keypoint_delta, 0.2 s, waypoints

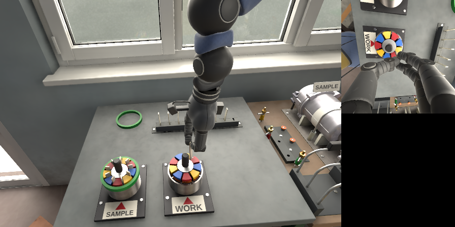R 52 436 399, -9 99 11, -6 -12 99, 0, tips 0 -6 175, 15 7 177, -15 3 175. Base. Camera 593, -2 63 77, 100 4 0

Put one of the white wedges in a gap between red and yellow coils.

R503521502500501499498501499t500518491i500479489m500489495 B500500500
